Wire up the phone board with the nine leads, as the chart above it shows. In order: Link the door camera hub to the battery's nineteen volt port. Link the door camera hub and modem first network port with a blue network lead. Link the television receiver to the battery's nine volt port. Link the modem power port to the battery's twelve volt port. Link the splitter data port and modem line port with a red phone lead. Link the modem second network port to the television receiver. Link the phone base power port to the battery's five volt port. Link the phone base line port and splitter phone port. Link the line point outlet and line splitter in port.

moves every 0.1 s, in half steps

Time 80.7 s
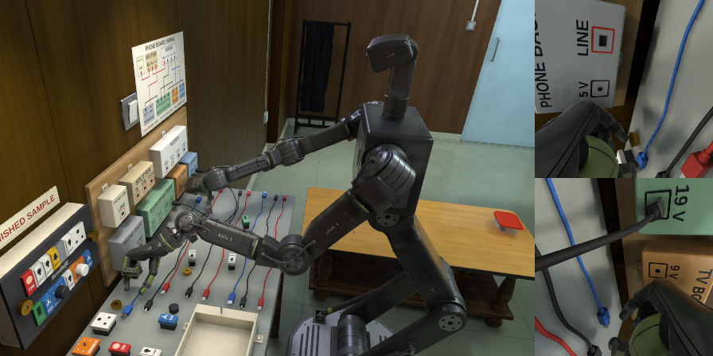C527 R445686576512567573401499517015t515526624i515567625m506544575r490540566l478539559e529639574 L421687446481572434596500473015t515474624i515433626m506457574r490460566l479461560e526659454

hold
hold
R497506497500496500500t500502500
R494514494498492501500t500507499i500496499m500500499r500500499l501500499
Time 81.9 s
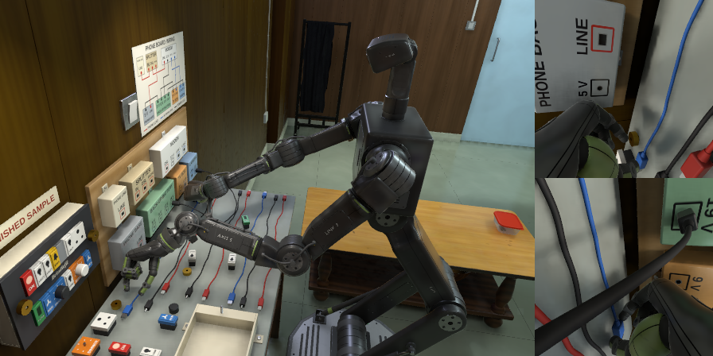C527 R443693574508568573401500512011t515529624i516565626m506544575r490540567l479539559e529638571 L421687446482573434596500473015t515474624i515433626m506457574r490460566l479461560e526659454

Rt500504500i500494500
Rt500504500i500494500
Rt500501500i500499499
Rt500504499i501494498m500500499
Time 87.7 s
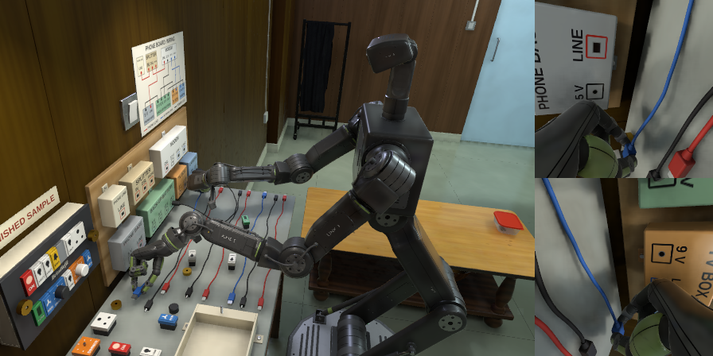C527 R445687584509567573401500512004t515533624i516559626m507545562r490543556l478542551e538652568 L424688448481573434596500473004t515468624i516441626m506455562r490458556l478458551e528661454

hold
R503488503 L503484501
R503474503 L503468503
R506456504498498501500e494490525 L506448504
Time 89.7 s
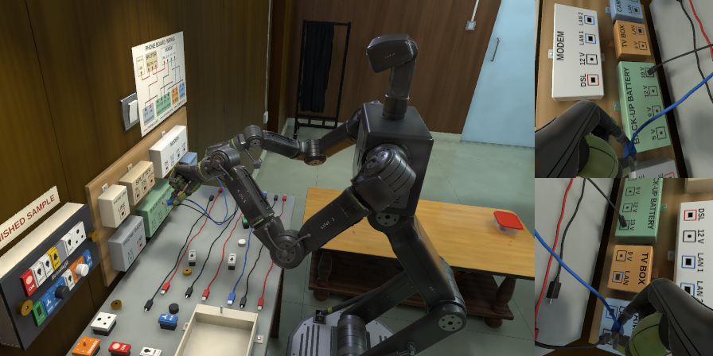C527 R452663591449568553427499431004t516533624i516559625m507545562r490543556l478542551e558654612 L439648503439573471543500410004t516467624i516441626m506455562r490457556l478458551e522655456

R499494496498466501500 L525456593500534500500e463458510
R499496498498466501500 L525460593502534499500e464454512
R499494498498464501500 L525462595502534499500e464448512
R500500500500464500500 L521470596502534499500e465446514
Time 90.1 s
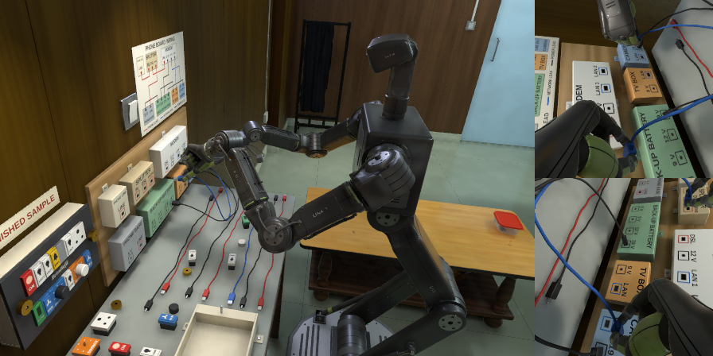C527 R451663591439568540444499417004t516533624i516559625m507545562r490543556l478542551e560649619 L443641522434574485522500403004t516467624i516441626m506455562r490457556l478458551e514645458

R503508501500466500500 L516480598502534499500e466442513
R504514501498466501500 L511492597502536499500e473450526
R505518503498466501500 L507498597502534499500e483464544
R501524504500468500500 L500504589502530499500
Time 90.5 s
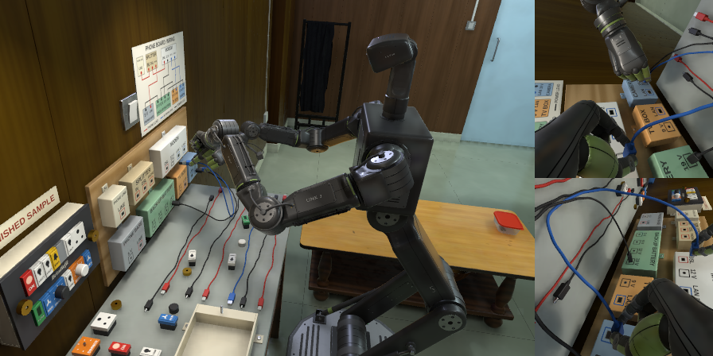C527 R451666591430568521470498405004t516533624i516559625m507545562r490543556l478542551e561646623 L446638547433574504494501400004t516467624i516441626m506455562r490457556l478458551e508635464

R495526504500474500500 L493506574503524501500
R490524501498482501500t500514495 L487506551503518501500
R487522500498488501500 L485504530502510499500
R487516500 L487502513502504499500
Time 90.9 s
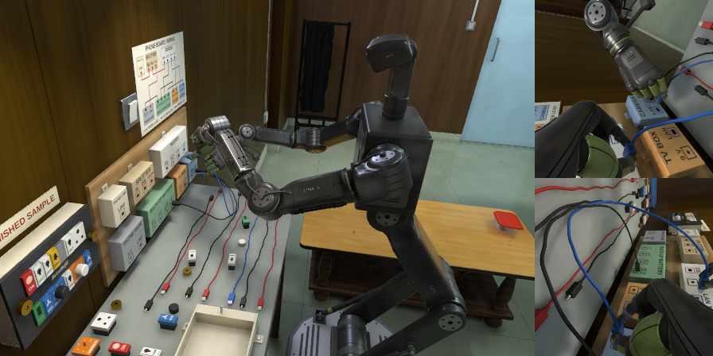C527 R449671592427568511483498401004t515533624i516559625m507545562r490543556l478542551e559646621 L444640560434574514481501402004t516467624i516441626m506455562r490457556l478458551e507631474

R491510499 L492500503
L497498497
R501498497 Lt501486495
hold
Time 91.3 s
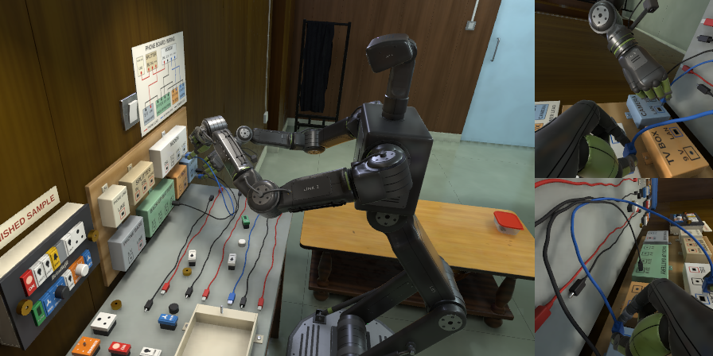C527 R447674592427568509485498401004t515533624i516559625m507545562r490543556l478542551e557646620 L442640561434574515480502402004t515467624i516441626m506455562r490457556l478458551e507630474

hold
hold
hold
R501496496 L503500495
R502496493 L502500493
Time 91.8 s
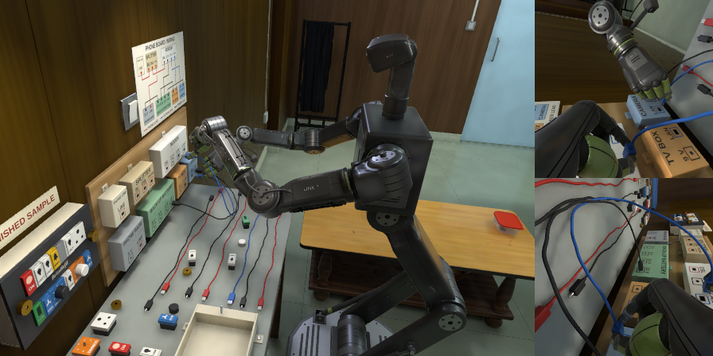C527 R447674592427568510485498401004t515533624i516559625m507545562r490543556l478542551e557646620 L442640561434574515480502402004t515467624i516441626m506455562r490457556l478458551e507630474

hold
hold
hold
R497498499503498501500 L497496499
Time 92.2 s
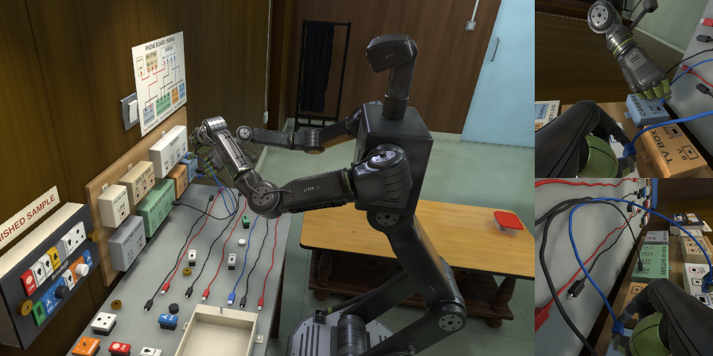C527 R447674591427568510485498401004t515533624i516559625m507545562r490543556l478542551e557646620 L442640560434574515480502402004t515467624i516441626m506455562r490457556l478458551e507631474

R491496499504498501500t502514496 L492496501
R489494499504498501500 L488496502
R489496499 L490496501
R491496499502500499500 L492496501
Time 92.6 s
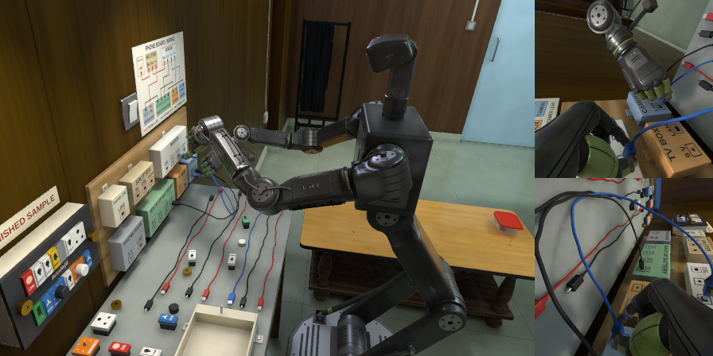C527 R445673592427567510486500401004t515533624i516559625m507545562r490543556l478542551e555646618 L439640561434574515480502402004t515467624i516441626m506455562r490457556l478458551e507629476

R494498500502500499500 L494496500
R496496499 L493498498
R497496499 L495498497
R497496499
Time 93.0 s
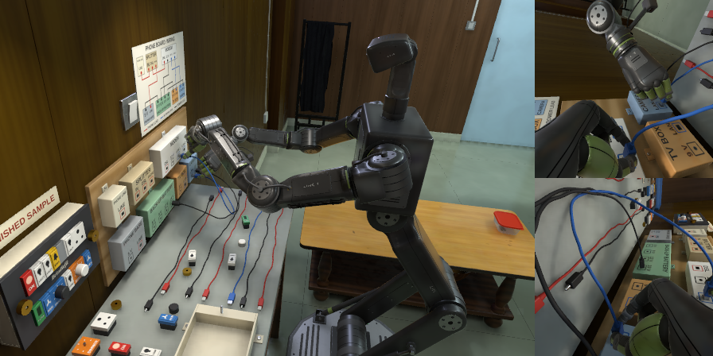C527 R444673592427568511486501401004t516533624i516559626m507545562r490543556l478542551e553645617 L438640562435574515480502402004t515467624i516441626m506455562r490457556l478458551e507628477

L497498497
hold
hold
R504496499 L499498498
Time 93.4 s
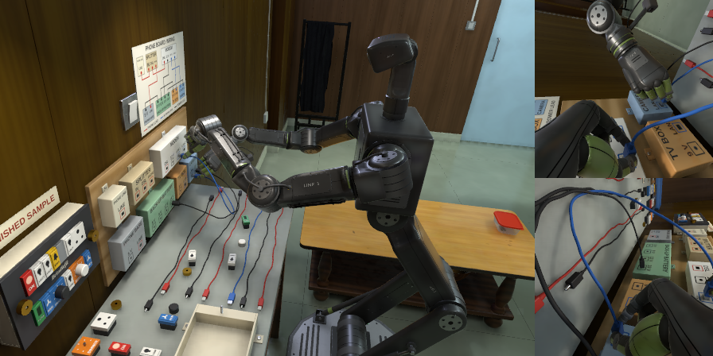C527 R444673592427568511486501401004t516533624i516559626m507545562r490543556l478542551e553645617 L438640562435574515480502402004t515467624i516441626m506455562r490457556l478458551e507628477

R508496497
R509498497
R509498497
R508496497
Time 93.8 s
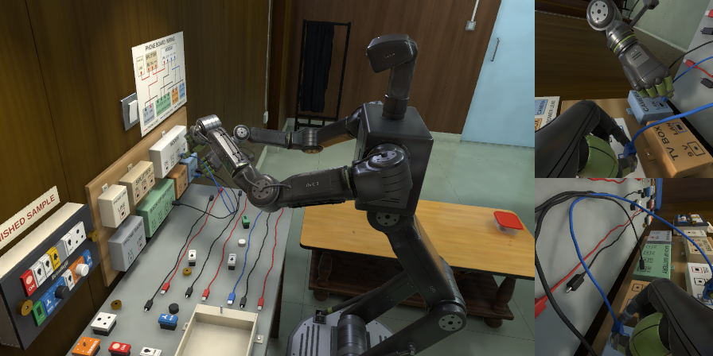C527 R445673592427567511486501401004t516533624i516559626m507545562r490543556l478542551e554645618 L438640562435574515480502402004t516467624i516441626m506455562r490457556l478458551e507627477

hold
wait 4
R499498498
R497498499
R495498497
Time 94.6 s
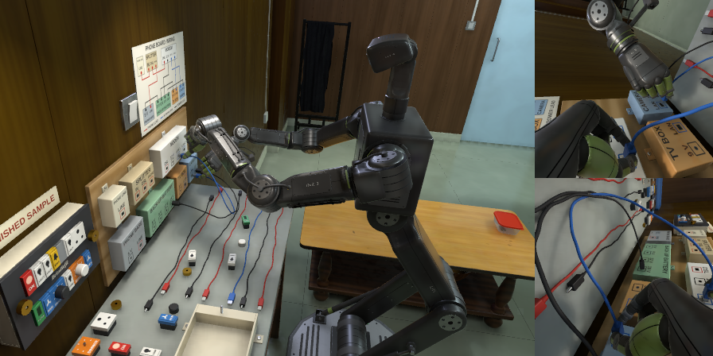C527 R445673592427568511486501401004t516533624i516559626m507545562r490543556l478542551e554645618 L438640562435574515480502402004t516467624i516441626m506455562r490457556l478458551e507628477

R495496497
R493496498
hold
R497496499
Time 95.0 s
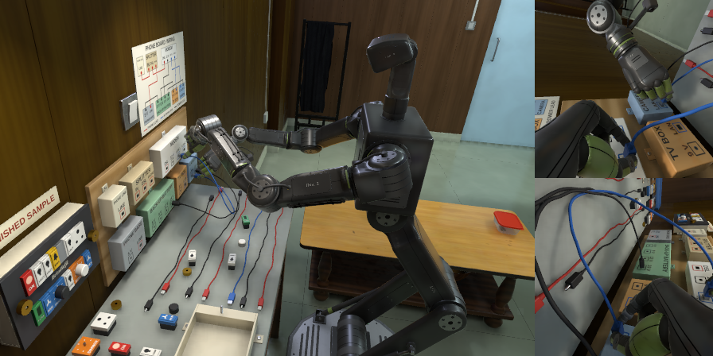C527 R444673592427568510486501401004t516533624i516559626m507545562r490543556l478542551e553645617 L438640562434574515480502402004t515467624i516441626m506455562r490457556l478458551e507628477

hold
hold
hold
R499498498501500502500t501522492i504478491m500500501l500500501 L501500496503500501500t501477491i504523490m500500501l500500501
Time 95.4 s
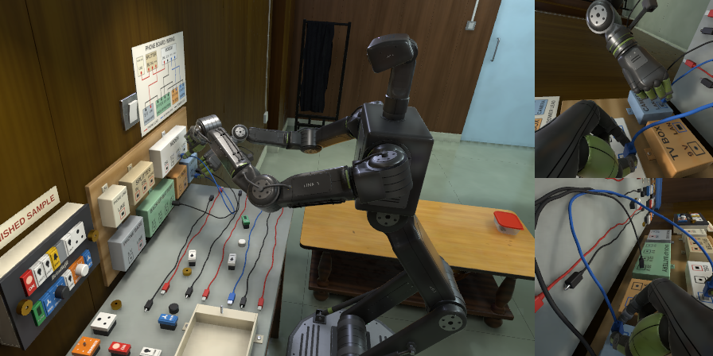C527 R444673592427568511486501401004t516533624i516559626m507545562r490543556l478542551e553645617 L438640562434574515480502402004t515467624i516441626m506455562r490457556l478458551e507627477

R497498499501500504500t502532485i506468483 Lt503467485i507532483
R496500501501500504500i507468483 L497500497501500502500i506533482
R494498502t502533484i506467482l501500500 L496498499t504467485
R490498501501500502500t502532485i506466482 L491500499499502503500l501500499
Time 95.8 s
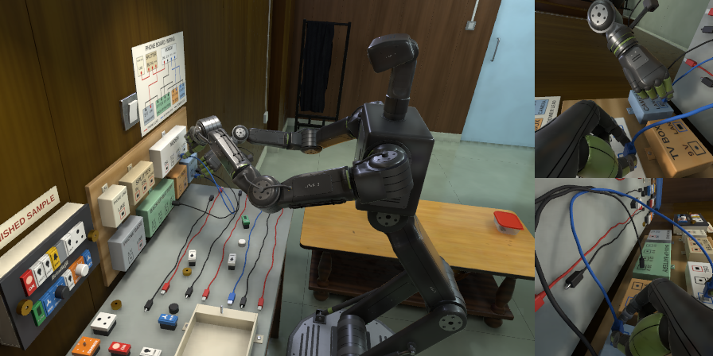C527 R443673592426566511487501401003t517535624i516559626m507545563r490543556l478542552e553645617 L437640562434573516479502402003t515467624i516442626m506455563r490457556l478458551e507628477

R486498503m500500499 L487502498501502502500t504467484
R482498504501498502500 L484502497
R479500507 L482502496500502500500
R478500509501498502500 L480504496500504500500
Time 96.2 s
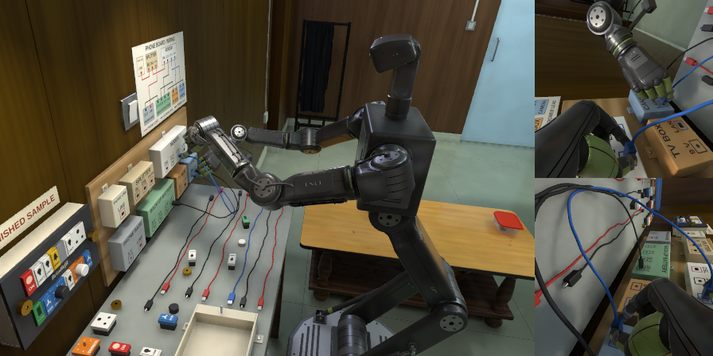C527 R442673592426566509488501401002t520536623i516561626m507545562r490543556l478542551e551645616 L436640562434573517478502403003t516466623i516442626m506455563r490457556l478458551e507627478

R477502512501498502500 L477506495
R473502513501498502500 L473508496501502502500
R471502514t498527487i507463481l500500499 L472508497
L475506496498500501500
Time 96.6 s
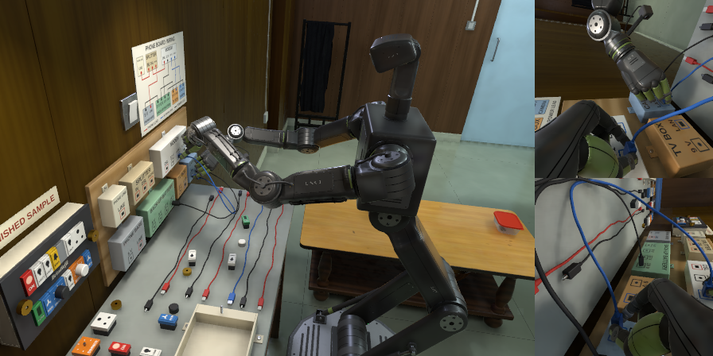C527 R440673593425566508490501400000t523540622i515563626m507545562r490543556l478542551e548643614 L435640562434573519475503403003t517466623i516441626m506455563r490457556l478458551e507626479

hold
R487502504501500502500
hold
hold
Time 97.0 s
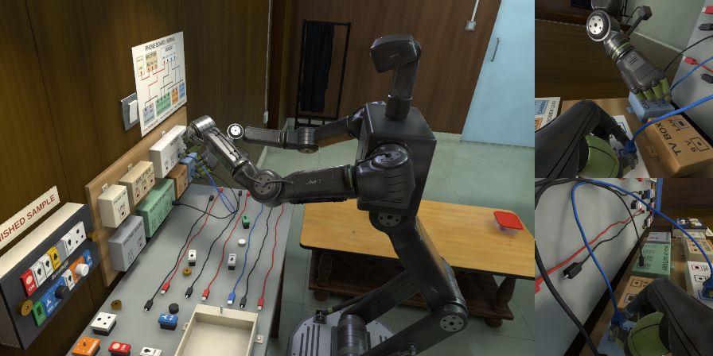C527 R440673593425566507491501400000t523540622i515563626m507545562r490543556l478542551e548643613 L435640562434573519475502403003t517466623i516441626m506455563r490457556l478458551e507625479

R489502504t497523489i507465483 L484508495t502471487i506531484m500500499
R492502503500502500500t496518492i506469487 L486506496t501476490i505527487
R494500502t495515494i505473489 L489504497t500479493i504524490
R496500501t495512496i504475491 L492500496t500482494i504521492
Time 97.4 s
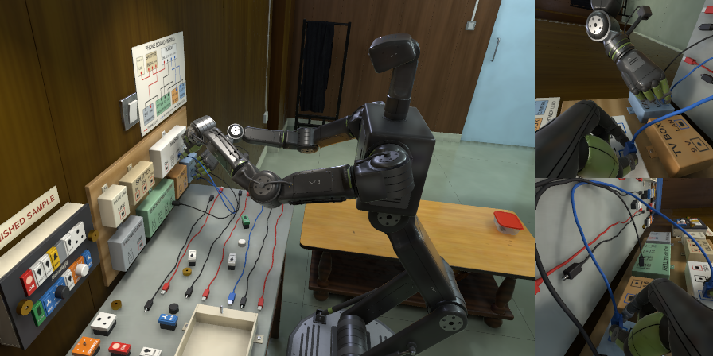C527 R440673593425566507491501400000t522539622i515563626m507545562r490543556l478542551e549643614 L435640562434573519475502403003t517467624i516442625m506455562r490457556l478458551e507626479

R498498501t495511496i504477492 L494500496t500483495i503518493
R498498501t496508497i503484495 L497500497t500487496i501514495
Rt499504499i501495499 L499500496t499496499i499506498
Rt501500500i500502500 Lt500501500i500499500
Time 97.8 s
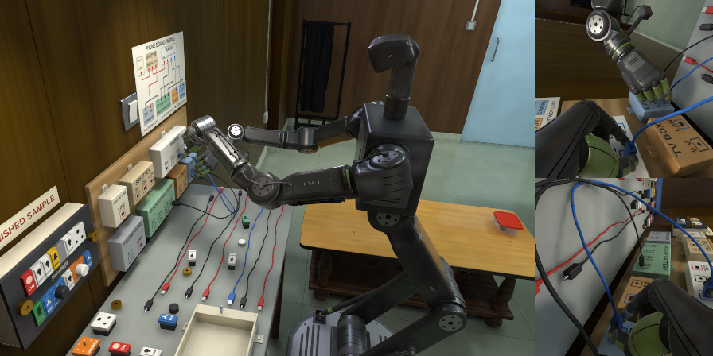C527 R440673593425566507491501400002t522537623i515564627m507545562r490543556l478542551e549644614 L435640562434573518475502403005t517468624i516441626m506455562r490457556l478458551e507626478

Rt500498500i499504500 Lt500503500i500497500
Rt500496500i499505500 Lt500505500i499496500
Rt496487501i500508499m500499505r500499502l500499504 Lt499511500i499489499m500501505r500502503l500500503
Rt494488501i500505499m500499504r500498506l500499503 Lt499507500m500501504r500501503l500501503
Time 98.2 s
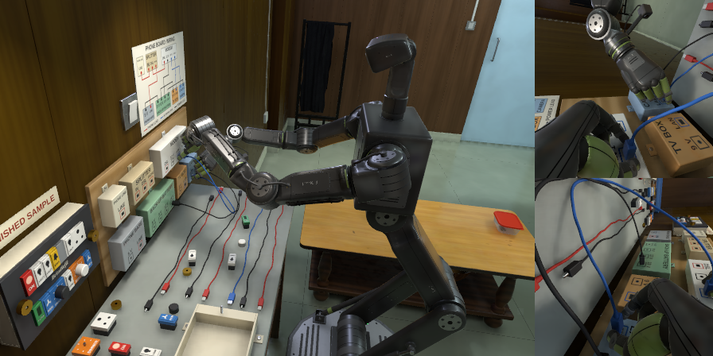C527 R439673593425566508490501400013t521530623i515571626m507544565r490542557l478541552e549644615 L434640562434573518476502403016t517475624i515433625m507456565r490458558l478459552e507626478

Ri500502499m500499508r500499504l501498506 Lt498504500i499494499m500501507r500502506l501502506
Rt496496501m499499507r500499503l501499502 Lt499500500i500499500m500500506l500501503
Ri500499500m499500506r500498504l501498503 Lm500500506
Rm500500502l501499503 Lm500501504r500500502l500500502
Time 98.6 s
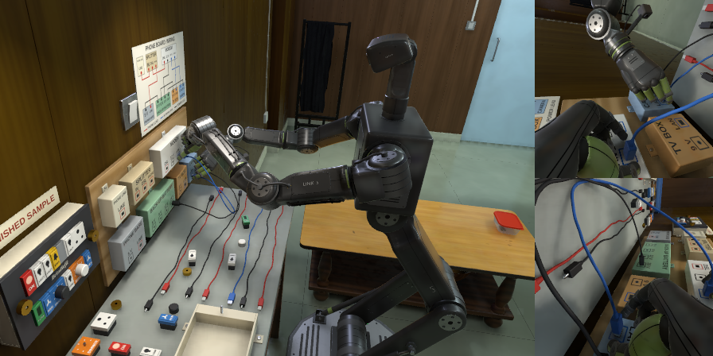C527 R439673593425566508490501400020t516523625i515572626m506543572r490540563l479539557e550644615 L434640562434573518476502403019t515477624i515429625m507456572r490459562l478460556e507626478

Rm500500502l500500503 Lm500500502r500500502
Ri500499500m500500502r500500502l500500502 Lm500500502r500500502
Rr500501501 Lr500500502l500500502
Rr500501501
R503498497501500502500t499502500i500497500
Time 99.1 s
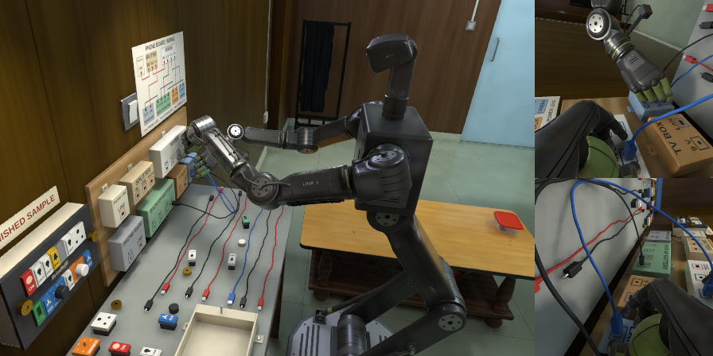C527 R439673593425566508490501400019t515523625i515571626m506543574r490540565l479539559e550644615 L434640562434573518476502403019t515477624i515429625m507457574r490459565l478460559e507626478

R511500494502504512500 Ll501501501
R519502494506506523500t500502500
R523504492506508530500t501506499i501494499m500500499l500501500
R520502491506508532500t500501500i500498500m500501500
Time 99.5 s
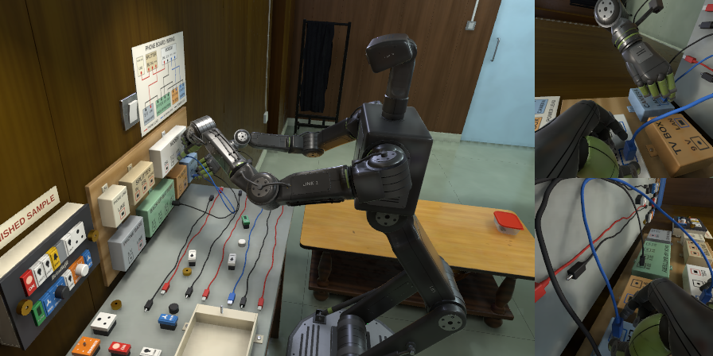C527 R442674592417554513486502401015t515526625i515568626m506543574r490540566l479539559e557649617 L434640562434573518476502403019t515477624i515429625m507457574r490459566l479461560e507626478

R520504491506508532500
R518504490505506528500m500500501
R513502494504504518500
hold
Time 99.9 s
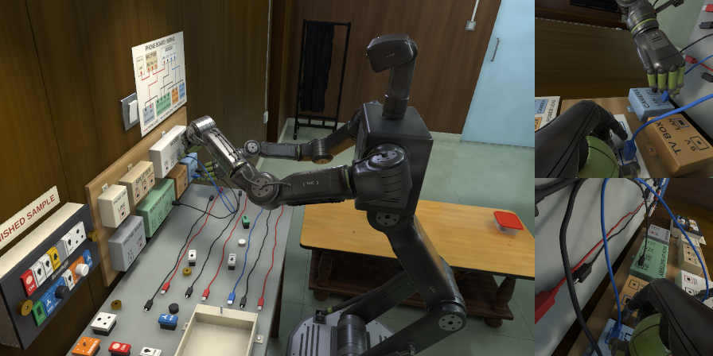C527 R445674591409537518481503402014t515526625i515567626m506544574r490540566l478539559e566656617 L434640562434573518476502403019t515477624i515429625m507457574r490459566l479461560e507626478

hold
Rt500506500i500494500
hold
Rt500506500i500493500
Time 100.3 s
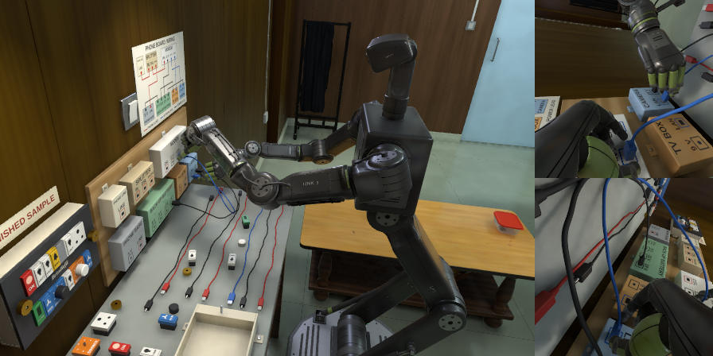C527 R445674591409537518481503402008t515530625i515563626m506543574r490540566l478539559e566656617 L434640562434573518476502403019t515477624i515429625m507457574r490459566l479461560e507626478

Rt500506500i501493500
Rt500505500i500498500
Rt500501499i501497499
Rt500505498i501492498m500500499
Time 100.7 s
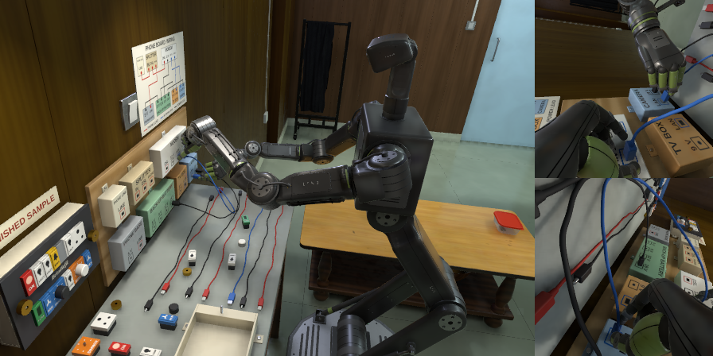C527 R445674591409537518481503402003t515534625i515560626m506543574r490540566l478539559e566656617 L434640562434573518476502403019t515477624i515429625m507457574r490459566l479461560e507626478

Rt501507498i502489497m500500497r500501498l501500498
Rt500508498i501491497r500500497
R500496500m500500497r500500497l501500497
R496496501t500506498i501494498m500500497r500500497
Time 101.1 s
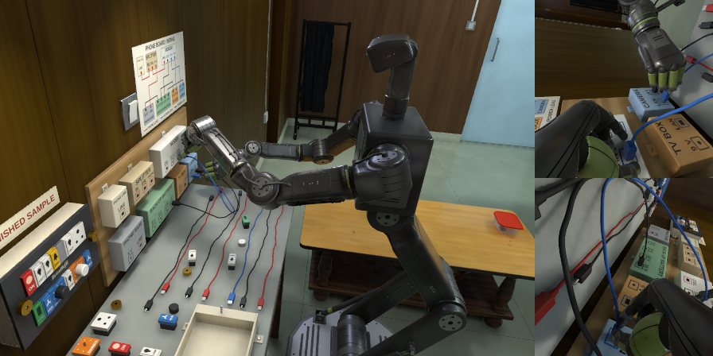C527 R445674591409537518482503402000t516537624i516554625m506544571r490540563l479540557e566656617 L434640562434573518476502403019t515477624i515429625m507457574r490459566l479461560e507626478

R494494502t500506498i501494498m500500497r500500497l500500498
R495494504t500507498i501492498m500500497r500500497l500500498
R494494506t500508497i501491497m500500497r500500497l500500498
hold
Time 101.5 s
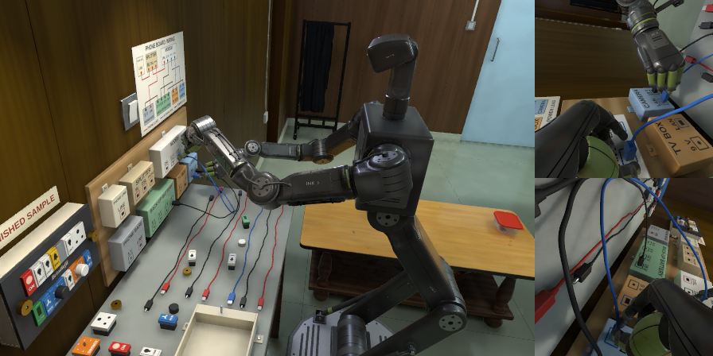C527 R445674591409538518482503402000t516537624i516554625m506544568r490540560l479540554e566656617 L434640562434573518476502403019t515477624i515429625m507457574r490459566l479461560e507626478

Rt501509497i502491496m500500497r500501498l500501498
hold
hold
R496494506t500511497i501488496m500501498r500501498l500501498
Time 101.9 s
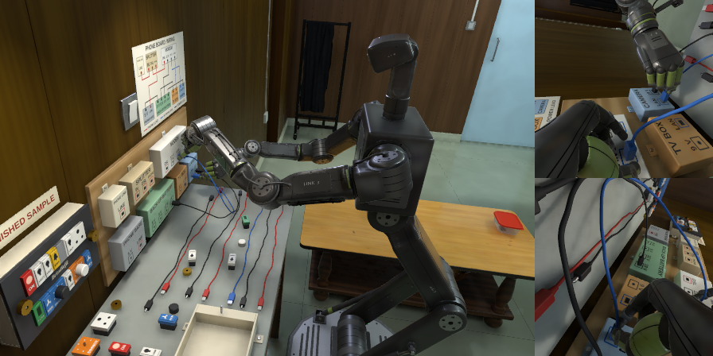C527 R445674592409537518482503402000t516538623i517554625m506544565r490541558l478541552e565656617 L434640562434573518476502403019t515477624i515429625m507457574r490459566l479461560e507626478

R494494506t500511496
R492494507i502487495m500501498
R488494508t501512496r499501499
R484494509
